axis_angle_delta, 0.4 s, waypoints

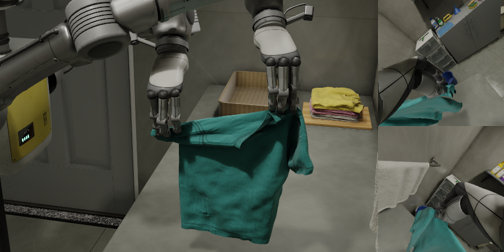R 773 -220 359, 10 -15 -98, 25 -95 17, 0, tips 17 43 134, 27 55 136, 4 54 136, -11 52 131. L 536 -222 291, 6 1 -100, -9 100 0, 0, tips 17 -40 135, 26 -54 136, 9 -55 138, -11 -51 131. Base. Camera 810 -1219 726, -20 90 -38, 98 22 0

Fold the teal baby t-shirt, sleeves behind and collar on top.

right position: 3.4 -0.1 -0.9; rotation: 0.16 -0.99 -0.01 4.8; thumb: 0.4 3.3 -1.6; index: -0.7 -2.1 -1.0; middle: 0.1 -1.0 -0.5
left position: 3.3 -0.1 -0.9; rotation: 0.06 -1.00 0.00 4.9; thumb: 0.5 -3.6 -1.6; index: -0.6 1.9 -1.0; middle: -0.4 1.4 -0.8; ring: 0.0 0.0 0.0
base: 0.0 0.0 0.0
